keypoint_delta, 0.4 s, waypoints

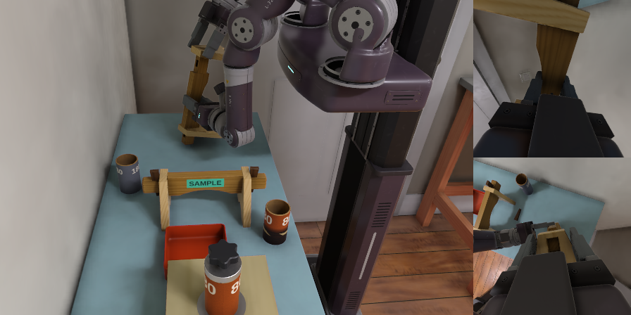R -84 353 1052, -45 84 -30, -58 -2 81, 69. L -105 500 1032, -59 0 80, -78 -22 -58, 38. Base. Camera 644, 2 56 83, 100 -4 0

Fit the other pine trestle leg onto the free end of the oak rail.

R500503499509500488491500512 L500499500508500507492495495 B500500500
